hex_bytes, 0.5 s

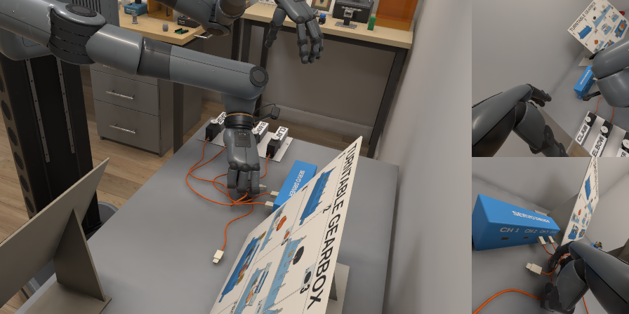R 59 562 718, -6 99 -14, 14 -13 -98, 12, tips 17 26 108, 26 66 109, 6 44 75, -13 40 66. L 148 320 961, 0 100 0, -71 0 71, 96, tips 17 13 122, 29 -106 123, 6 -107 125, -18 -107 121. Base. Camera 564, 4 55 84, 100 -8 0

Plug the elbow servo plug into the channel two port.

7E587D6887CD7EA73DDE8800800800800800800800800800800800800800800800800800800000800800800800800800800800800800800800800800800
